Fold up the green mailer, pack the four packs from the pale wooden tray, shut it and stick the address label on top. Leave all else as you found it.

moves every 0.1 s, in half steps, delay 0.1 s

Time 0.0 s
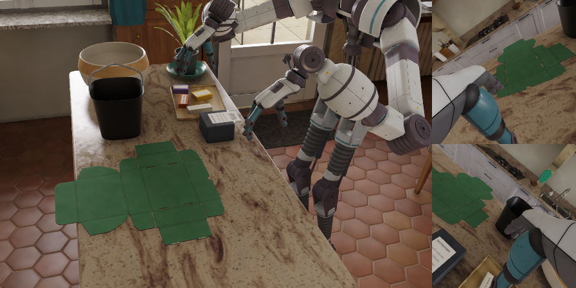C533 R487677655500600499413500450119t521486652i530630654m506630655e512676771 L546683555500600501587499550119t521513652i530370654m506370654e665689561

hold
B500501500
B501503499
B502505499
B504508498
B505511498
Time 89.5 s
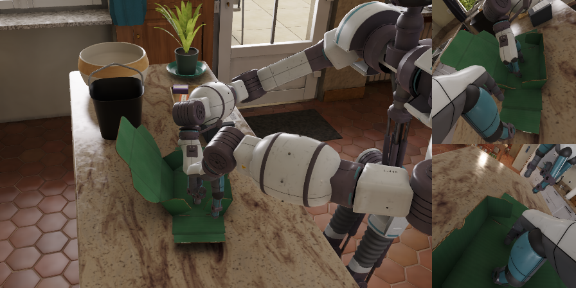C533 R491728528500600499505499400038t523518653i521598655m509555593e538694652 L500699476506599490563489423035t521480653i522404655m509446593e609632410

L518510442504464489500t500509500i500491500e541494481
L515518442508464491500t500501500i500499500
L514524443511466491500t500501500i500499500
L514532450513468490500t500503500i500497500
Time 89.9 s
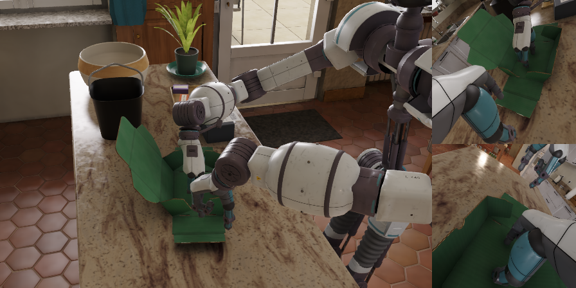C533 R491728528500600499505499400038t523517653i521598655m509555593e538694652 L506700465514599497580487442043t521485653i522399655m509446593e618631406

L512544460517468489500t500508500i500492500
L508554471520470489500t500511500i500490500
L507564479523474490500t500511500i500489500e522526495
L503568485525476490500t500510500i500490500e518528496
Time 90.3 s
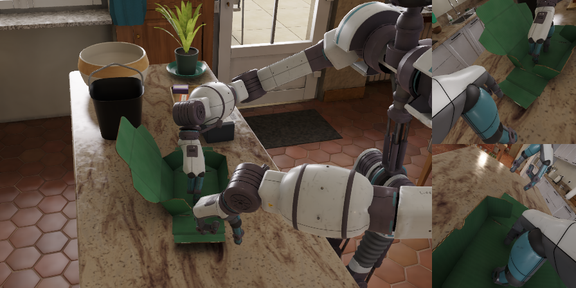C533 R491728528500600499505499400038t523517653i521598655m509555593e538694652 L510709458521597514590486459055t521494653i521390655m509446593e625635403

L501578492529482492500e513542500
Rt499507500 L500588503530490496500e508556504
Ri502494499 L495574519526496500500e501550507
L490552536517500502500t500498500i500501500
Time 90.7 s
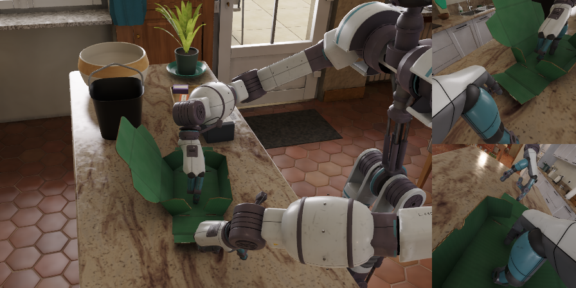C533 R491728528500600499505499400038t523517653i521598655m509555593e538694652 L511724459522591535594490467068t521502653i521382655m509446593e628643403

Rt499507500 L486530544507506505500
L488520546502512509500t501492501i501507501m500500498
L484510538500516513500t501486501i501513501m500501496
Ri501494501 L485510527500516513500t501479501i501521501
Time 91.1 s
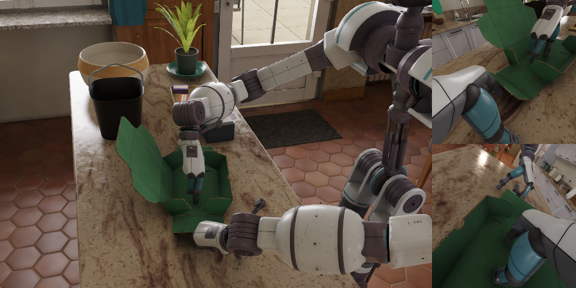C533 R491728528500600500505500400039t524517653i522598654m509555593e538693651 L509729468520590539592496461061t521497654i521386655m509446592e626649405

L487508523501516512500t500481500i501518500m500500496
L489508521501516512500t499509499i499491499m500499503
L490508513502512509500t499516499i499482498
Lt499519498i499480497
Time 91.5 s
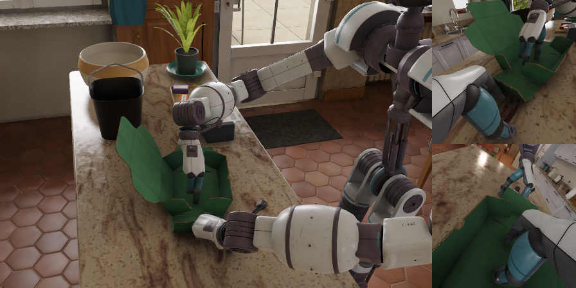C533 R491728528500600499505499400038t524518653i522598655m509555593e538693652 L507729472515592537587505451044t522486654i521396656m509446590e624652406

Rt498506500 Lt499514498i500488497
Lt498511498
Li501497500
L496506501500502500500t498500500i501505501
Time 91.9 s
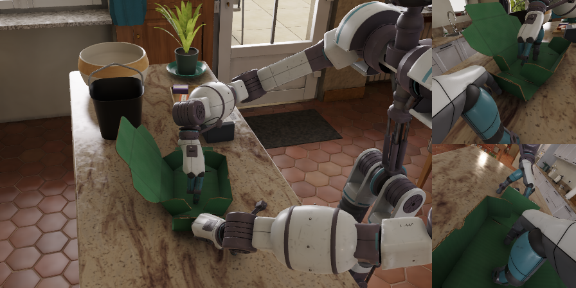C533 R491728528500600499505499400038t524518653i521598655m509555593e538694652 L507729472515592537587505450066t523500653i521381653m509446593e623653407

Ri501495500 L489490509500512510500t498494501i500509502
L484472518502522519500t499492501i501510501e494504502
L483464521502524519500i501508501
L484468518502522516500t500495500i501505500
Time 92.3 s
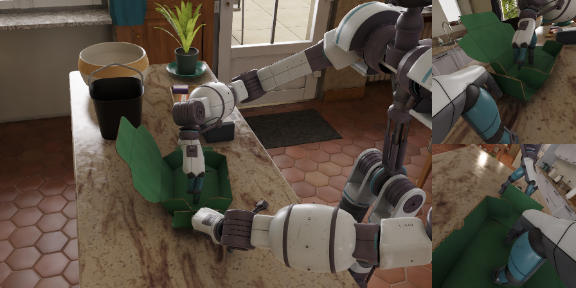C533 R491728528500600499505499400038t523517654i521598655m509555593e538694652 L506725475511593536581513443056t521495653i521391654m509446593e623654407

L485474517503520513500t500496500
L485476517503518510500t500496500i500502500
L485476520503518510500t500496500i500503500
L485480520504518512500t500496500
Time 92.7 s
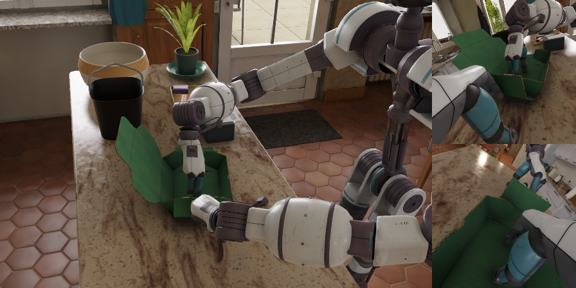C533 R491728528500600499505499400038t524517654i521598655m509555593e538694652 L503718478507593536571521432049t521490653i521397654m509446593e621655408

L485484520504516512500t500499500i501501500
Ri500496500 L485486517502514509500t500498500i501502500
L492500503500504500500t500499500i501500500
L500518487499492493500t500501500i500497500
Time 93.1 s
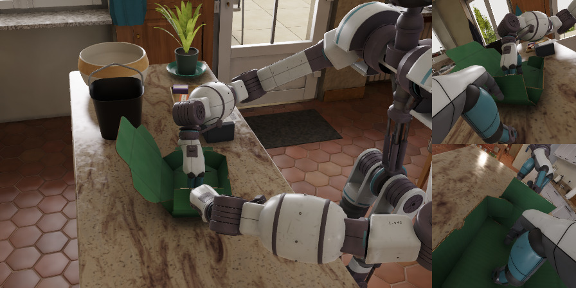C533 R491728528500600499505499400038t523518654i521598655m509555593e538694652 L501714482504593537561527426044t521488653i522401654m509446593e618657410

Ri501496500 L505530478499484488500i500494500e515490490
L505532478499482486500t500499500i500496500e514488492
L502530480497482487500t500502500i500494500e511490494
Rt499506499 L501534482497484487500t500505500i500491500e511494494
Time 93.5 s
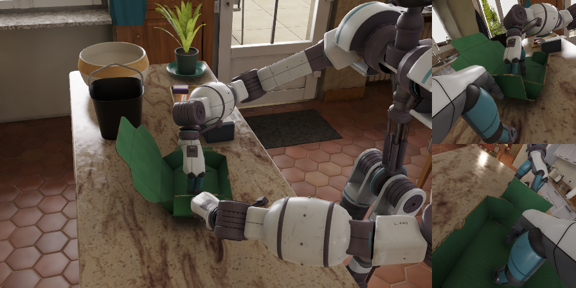C533 R491728528500600499505499400038t523518654i521598655m509555593e538694652 L504718478507593537571521433046t522488653i521397654m509446593e620655408

L502536483497484487500t500505500i500491500
L504534479497484487500
L502510460i500497500
Rt498505500 L500484442500500500500t500497500i500501500
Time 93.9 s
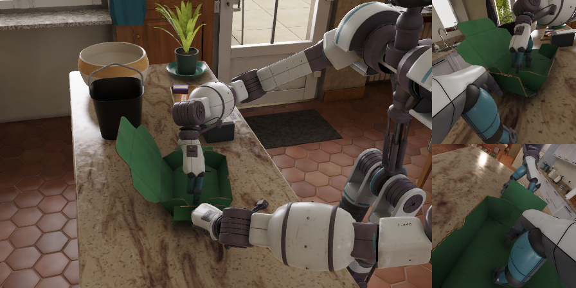C533 R491728528500600499505499400038t523518653i521598654m509555593e538694652 L506724475511592536580514441055t522493653i521388654m509446593e622654407

L493456447502512509500t500494500i500505500
L488438466504522515500t500495500i500509500e499488498
L482430486504528518500t500496500i500506500e487488503
L476432496502530519500t500496500i500506500e478490505
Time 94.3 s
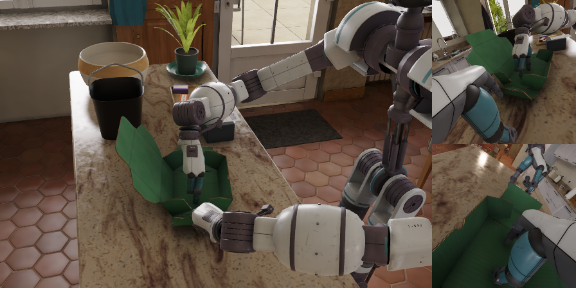C533 R491728528500600499505499400039t523517653i521598654m509555593e538694652 L505713465507593537572521434047t522488653i521394654m509446593e625653406

L471452518495530517500t500493500i500507500
L463470537490528516500t500491500i500509500
L455484556483528514500t500490500i501510500
Rt499506501 L451496564480526513500t500490500i501511500
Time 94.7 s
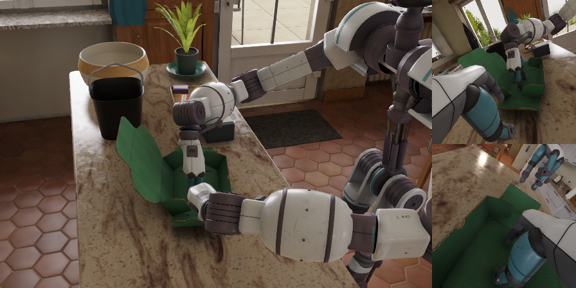C533 R491728528500600499505499400039t523517653i521598654m509555593e538694652 L499703470502595532553526419035t521480653i521403655m509446593e618651408

L451502570477526513500t500499500i500503500e429486533
L452502568477524513500t501492499i501509499m500500497e430480535
L452500568477524513500t500501500i500501500m500500501e430480537
Ri501496500 L452502568479526512500t500497500i500502500m500500501e430484540
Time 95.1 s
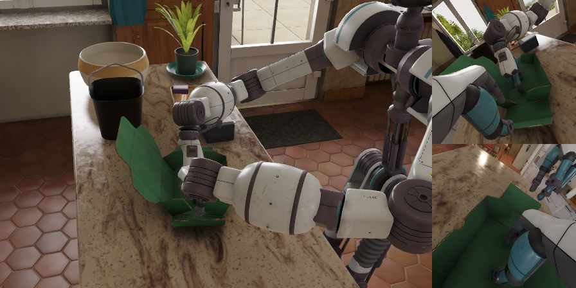C533 R491728528500600500505500400038t524518654i521598654m509555593e538693651 L490702484497599516535516408023t522472653i523413654m509446591e604648415

Rt498505500 L451502567479526512500t500495499i500505499m500500501e431484542
Rt499505500 L454504564479524512500t500499500i500500501m500500501e437484542
L461500554482520512500t500497500i500502500m499500500e450486537
L470502539486514508500t500502501i500498501m500500501e462488530
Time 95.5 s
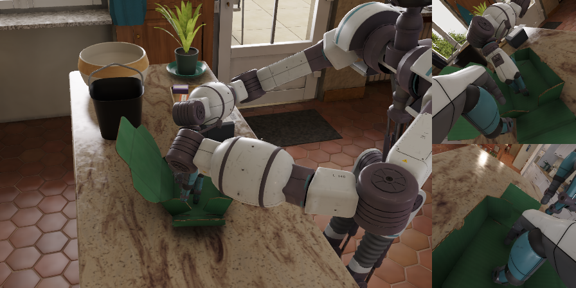C533 R491728528500600500505500400038t524518654i522598654m509555593e538694651 L482702498490599502517504402019t522470653i523414655m509446593e590645424

Ri501496501 L481504521494508505500i500499500
hold
Rt498504499
hold
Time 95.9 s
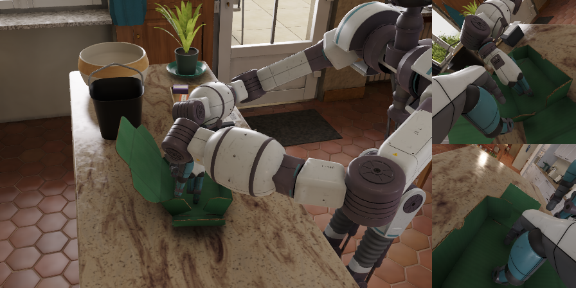C533 R491728528500600499505499400038t524518654i522598655m509555593e538694651 L479702502486599498512500401021t522471654i523413655m509446593e585644428

hold
Re496488514
Rt498504500e485464522
Ri501497500e479452525
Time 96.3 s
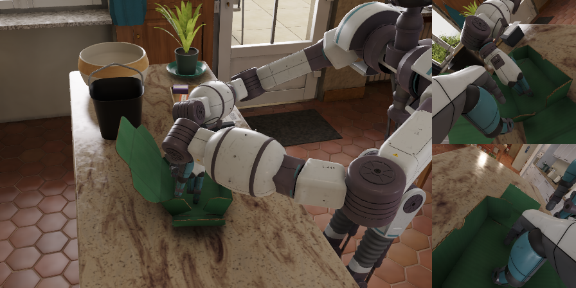C533 R491728528500600498505498400038t524517653i522598655m509555593e537692653 L479702502486599498512500401021t522471654i523413655m509446593e585644428

Re481452521
Re481454518
Rt498505500e481454515
Re480454513
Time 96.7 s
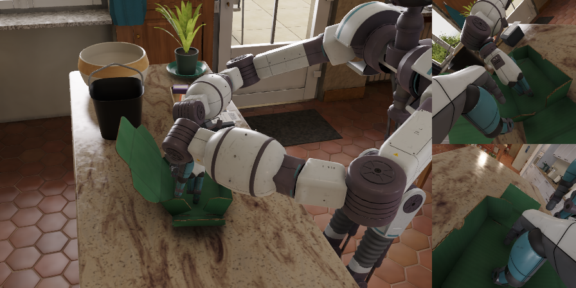C533 R491728528500600499505499400039t524517653i522597655m509555593e532680657 L479702501486599498512500401021t522471654i523413655m509446593e585644428

Re482454509
Re483454508
Ri500498500e484454505
R498544507e487464503
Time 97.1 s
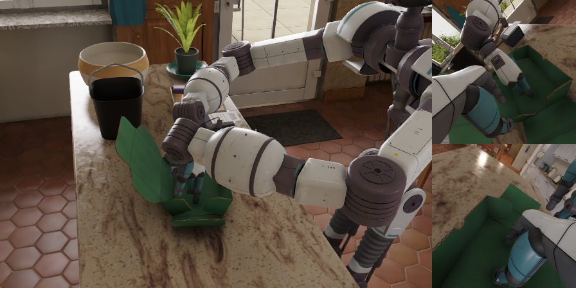C533 R491728528500600499505499400039t524517653i522597655m509555593e527668659 L479701502486599498512500401021t522471654i523413655m509446593e585644428

Re496486501
hold
hold
hold
Rt498505501 L494532499t500497500i500502500
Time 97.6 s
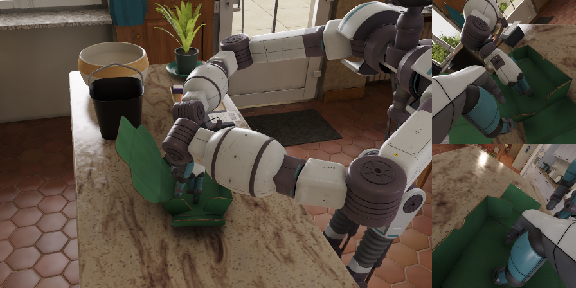C533 R491728528500600499506499400038t523517653i521598654m509555593e525661659 L479702501486599498512500401021t522471654i523413655m509446593e585644428

L494556499t499495500i500505500
L496572501t499494500i500505500
Ri501498500 L492562499t500495500i501505500e501524504
L494552499t500495500i500505500e500516503
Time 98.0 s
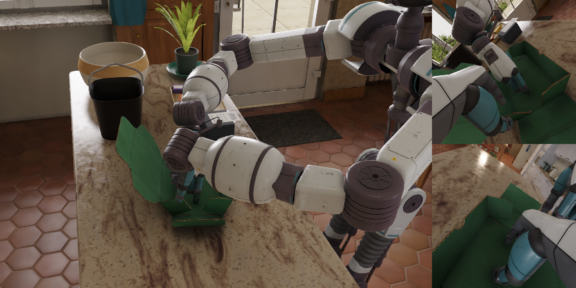C533 R491728528500600500505500400038t523518654i521598654m509555593e525661659 L479710502486599498512500401015t521467654i523417655m509446593e585648429

L494536499t500495500i500505500
Ri500498501 L494522499t500495500i500505500
Lt500495500i501505500
Lt500495500i501505500
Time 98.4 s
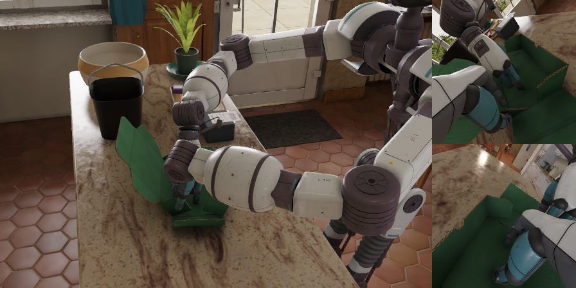C533 R491728528500600500505500400038t524518654i522598654m509555593e524661659 L479717502486599498512500401006t521461654i523422655m509446593e585651429

Rt497504499 Lt500495500i501505500
Rt498503499 Lt500494500i500505500
Lt500494500i500505500
Lt500494500i501505500
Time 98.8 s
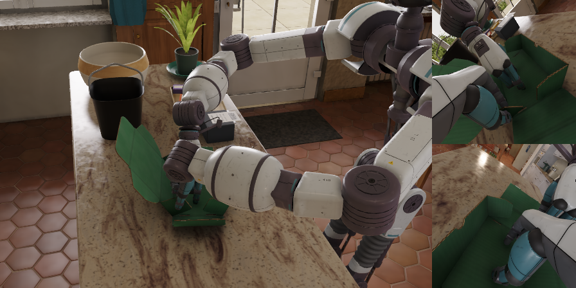C533 R491728528500600499505499400038t523518653i521598655m509555593e525661659 L479717502486599498512500401000t521455654i524428655m509446593e585651429

Li501506500
Lt500492497i501508497m500500498
Lt501485494i502515494m500501496
Lt503478491i504520491
